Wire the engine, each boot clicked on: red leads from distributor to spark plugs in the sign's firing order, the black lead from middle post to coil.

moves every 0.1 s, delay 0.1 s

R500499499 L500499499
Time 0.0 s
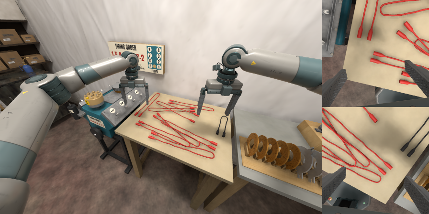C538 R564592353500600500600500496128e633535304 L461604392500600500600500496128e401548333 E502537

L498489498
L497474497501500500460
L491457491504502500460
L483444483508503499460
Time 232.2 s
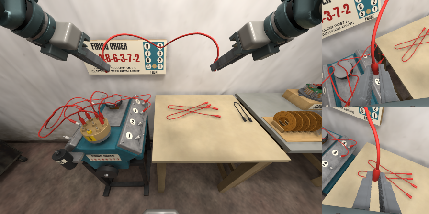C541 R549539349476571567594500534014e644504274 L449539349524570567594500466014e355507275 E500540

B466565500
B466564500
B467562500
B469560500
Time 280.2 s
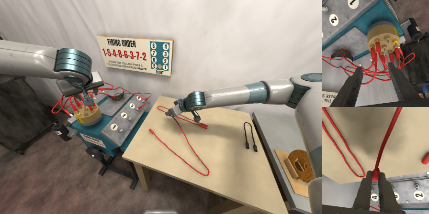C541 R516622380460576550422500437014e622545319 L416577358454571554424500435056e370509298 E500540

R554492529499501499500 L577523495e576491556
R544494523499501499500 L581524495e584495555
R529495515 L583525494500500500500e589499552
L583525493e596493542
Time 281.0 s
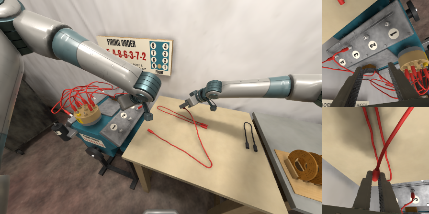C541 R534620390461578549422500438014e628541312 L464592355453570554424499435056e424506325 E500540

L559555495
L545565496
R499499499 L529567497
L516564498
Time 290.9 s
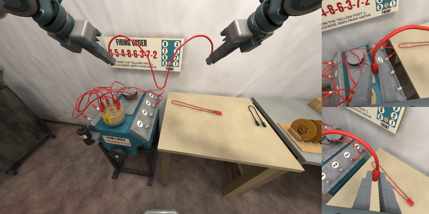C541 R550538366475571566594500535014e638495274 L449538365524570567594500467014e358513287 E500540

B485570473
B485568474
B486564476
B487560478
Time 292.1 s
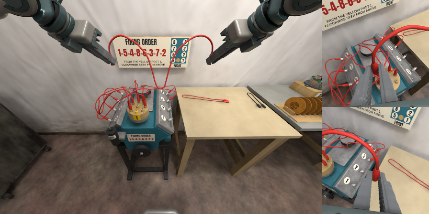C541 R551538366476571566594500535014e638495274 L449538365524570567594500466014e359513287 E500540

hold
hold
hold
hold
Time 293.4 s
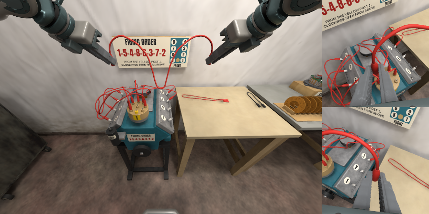C541 R550539367476571566594501533014e637495274 L450540365525570567594500465014e358513287 E500540

R491542538490518505500e466493541 L532562498502523498500e492537511
R489548543490521506500 L535570499502524498500
R489551545490523508500 L535575499501522498500
R489551545490524509500 L533576501501519499500
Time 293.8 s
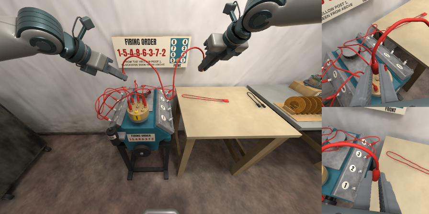C541 R547555380486578561599509511014e625493289 L461562365542569559582500442014e356526291 E500540

R489549545491523509500e459511549 L531576505501515499500e506539523
R490544540492521509500e463513543 L526571508501510499500
R491538535494518509500e469514536 L521562509500506499500
R493530527496515508500 L515550508
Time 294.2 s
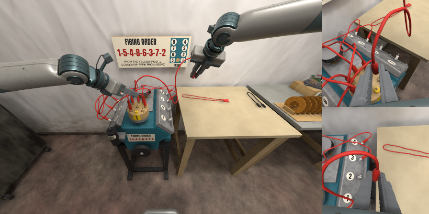C541 R544569394492583555597519486014e614496302 L470585367550568553573500432014e358537297 E500540

R494524521497512506500 L512539506
R497515513499508504500 L508525504
hold
R500502502500502501500
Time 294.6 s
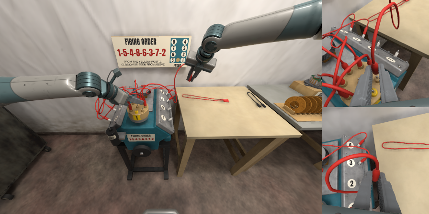C541 R542576399493584554594523475014e609499308 L473595369551568553572499431014e360543301 E500540

hold
R500499499
hold
hold
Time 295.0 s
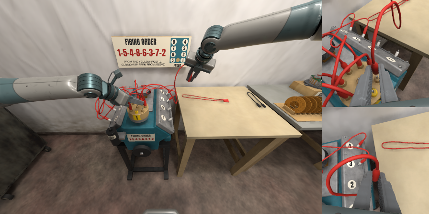C541 R542576400493584554594524475014e609499308 L473595369551568553572499431014e360543302 E500540

hold
R501498499 L501499498
L502499499
hold
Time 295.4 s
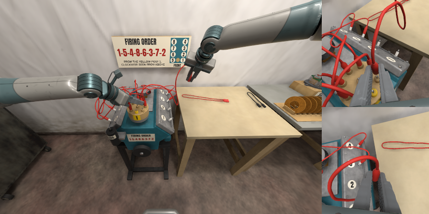C541 R542576400493584554594524475014e609499308 L473595369551568553572499431014e360543302 E500540

hold
L501499499
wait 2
L501504497501501500500
L501509497
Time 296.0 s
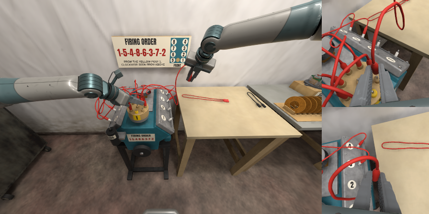C541 R542576400493584554594524475014e609499308 L473595369551568553572499431014e360543302 E500540

L500514497
L500515498
L500515498
L500515499
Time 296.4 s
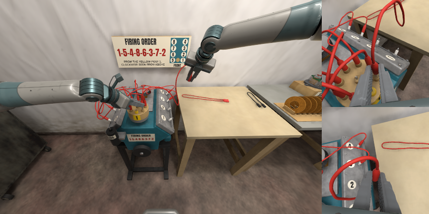C541 R542576400493584554594524475014e609499308 L473600369551568553572500430014e360547302 E500540

L500515499500500501500
L500516499499500502500
L500521498498500503500
L500527497496500504500
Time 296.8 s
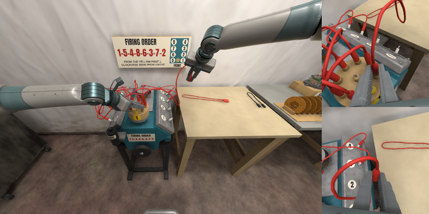C541 R542575400493584554594524475014e609500309 L473603370551567554572501431014e360549303 E500540

L500527497495500504500
L500527497
L501517497495500502500e506499506
L502506498497500500500
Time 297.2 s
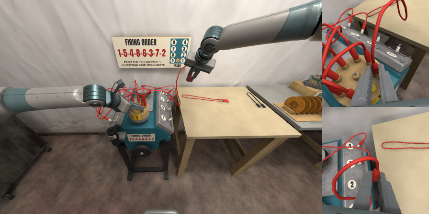C540 R542576401493584554594524475014e609500310 L472605370550568554572502431014e360550304 E500540

L502501498498500500500
L502498498499500500500
hold
L502497498
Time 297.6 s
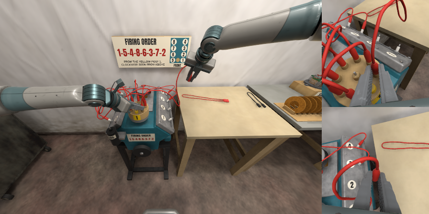C541 R542576400493584554594524475014e609500308 L473604369550568553572501431014e360549302 E500540

hold
hold
hold
L503497498500500499511
hold
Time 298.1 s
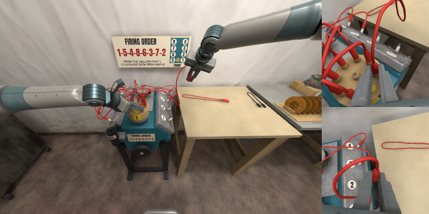C541 R542576400493584554594524475014e609499308 L473604369550568553572501431014e360549302 E500540

L502498499
hold
R500503499499502502500 L497495496
R498510499498506504500 L492488490
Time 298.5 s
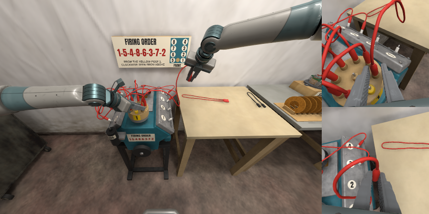C541 R542576400493584554594524474014e609499308 L473604369551568553572500431025e360549302 E500540

R496518499497510507500 L485476483
R493526499496514510500e498522516 L480464478
R491534500495519513500e499529520 L476452474
R489542500495523516500e498532521 L476442473
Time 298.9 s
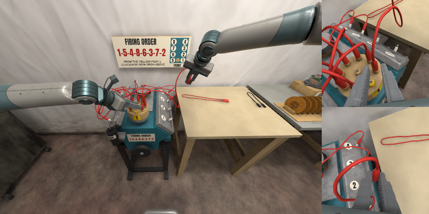C541 R541581400493585552588529464014e609502310 L469597364551568553572500431025e357546298 E500540

R488549502496525518500e495533522 L476434475
R485555504497525519500e492533522 L476429478499499501500
R484559506499523517500 L470430484496494503500
R482561508500520515500 L460434491493487505500
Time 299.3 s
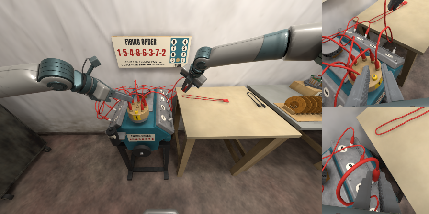C541 R536599402490586550566543439014e607514318 L459574357549568554574500432025e349535285 E500540

R483560509500516511500 L449445499489480508500e502464486
R483558510501511508500 L440456506486473509500e506465492
R484552510501507505500e486544521 L438467510484471509500e510468498
R487545509e489545518 L442477511484471508500e511474503
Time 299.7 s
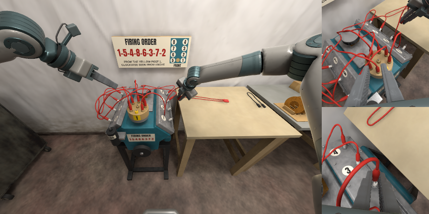C541 R531618405489585552552549430014e602526325 L442559358530579554588499452025e350525281 E500540

R489538507e491539514 L451484510485475506500e511479505
R492531506e490529511 L460489508488479505500
R494522504 L471493505491484504500
R496512502 L483495502
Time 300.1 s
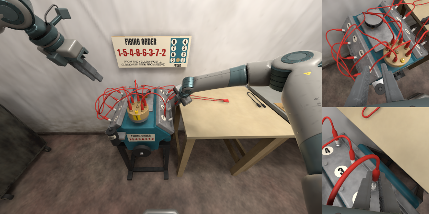C541 R527629407489584552551550430014e600536329 L429555361514587547597499474025e353519281 E500540

hold
hold
hold
hold
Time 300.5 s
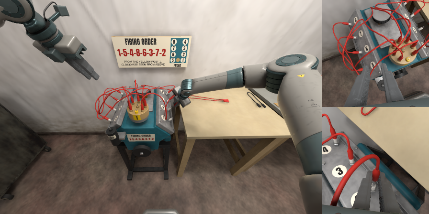C541 R527630408489584553551550430014e599537329 L426554361511588546598499478025e353518282 E500540

hold
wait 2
R496503498
R491508498500501501500
R488511498
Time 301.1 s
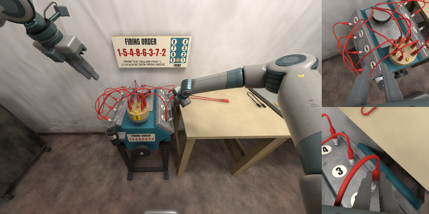C541 R526630408489584552551550430014e598537330 L426554361511588546598500478025e353518282 E500540

R488512498
R489511498500500500500
R490510498 L501499499
R489510498
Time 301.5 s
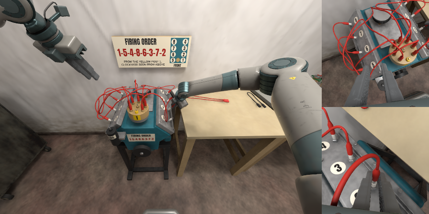C541 R522634407489584552550550430014e595540331 L426554361511588546598500478025e353518282 E500540

R489510498499499501500
R486514498498498503500
R482516497497497504500e489512505
R482516497
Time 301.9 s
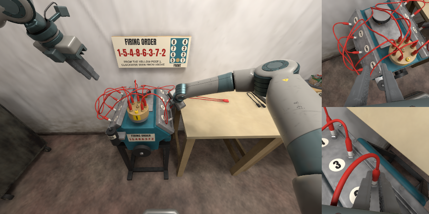C541 R519636408488585552550550430014e593542333 L426554361511588546598500478025e353518282 E500540

hold
R490511497498498502500
R497505498499499500500
R501501499500500500500
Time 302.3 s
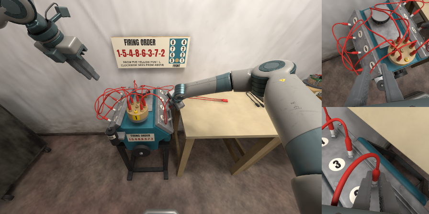C540 R518636409488584552550551430014e591542334 L426554362510588546598500478025e352518283 E500540

R503499499
R503498499500500500500
hold
hold
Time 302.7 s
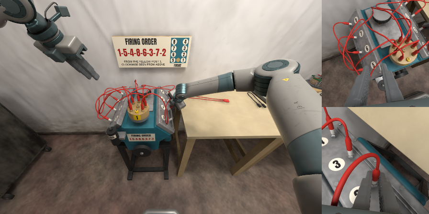C541 R520636407489585552550550429014e594541332 L426554361511588546598500478025e353518282 E500540

hold
R501498499501500500511
R501498499
hold
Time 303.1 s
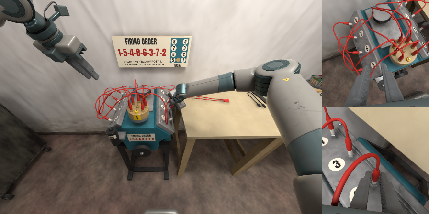C541 R520636407489585552550550430025e594541332 L426554361511588546598500478025e353518282 E500540

hold
R501498498
R502489493
R504477487e507483495
R505460480e513471490
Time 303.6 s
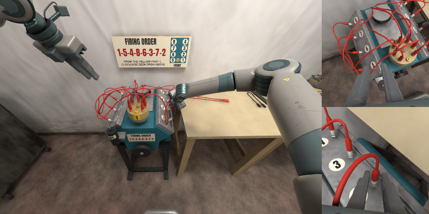C541 R521635406489584552550550430025e595539331 L426554361511588546598500478025e353518282 E500540

R506447474e516463486
R506435472e516457483
R507426473e517453479
R509421474499498499500e518451476
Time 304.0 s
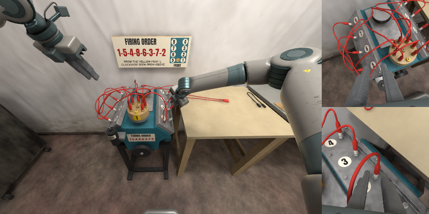C541 R522619399489584553550551430025e600527326 L426554361511588546598500478025e353518282 E500540

R512420474498495498500e520452472
R521423471497488494500
R530428468495482491500
R542435464495474487500
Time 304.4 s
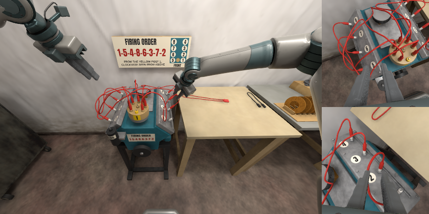C541 R526595391488585551556548433025e608512317 L426554361511588546598499478025e353518282 E500540

R551442461495468484531 L501499499500500500531
R558449459496464481500e547485456
R561454458498461479500e546489455
R563456458501460478500e546494453
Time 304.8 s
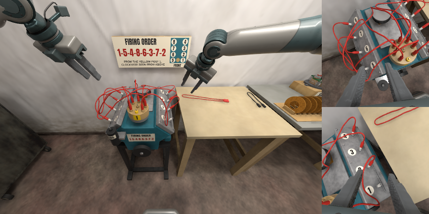C541 R541577380488589543582533454056e623506303 L426554361511588546598499478056e353518282 E500540

R563457459503460478500e546499451 L501499498
R562458461506462480500e545504450
R559460464507465482500
R551465469508470485500
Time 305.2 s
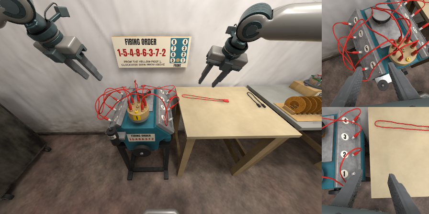C541 R560564368490590542599514493056e638507287 L426555361511588546598499478056e353518282 E500540

R542472475507475488500
R528481483505484492500
R515489491503491495500
hold
